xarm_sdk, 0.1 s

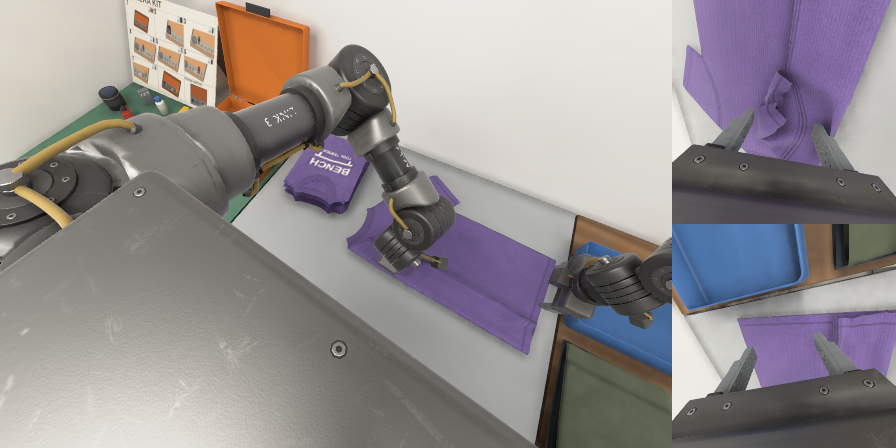R 563 -217 81, 34 4 -94, -93 -11 -34, 80. L 466 103 39, 45 5 -89, -89 3 -45, 80. Base. Camera 105 40 711, 42 31 -86, 59 -81 0
right.set_servo_cartesian([563.0, -217.2, 81.0, -160.1, -0.2, -83.3])
right.set_gripper_position(621)
left.set_servo_cartesian([466.0, 103.3, 39.3, -153.4, 3.6, -90.3])
left.set_gripper_position(617)
base.move(0.0, 0.0, 0.0)

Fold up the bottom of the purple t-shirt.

right.set_servo_cartesian([562.8, -217.2, 81.0, -160.1, -0.2, -83.3])
left.set_servo_cartesian([458.5, 104.2, 49.3, -158.2, 2.9, -90.3])
left.set_gripper_position(308)
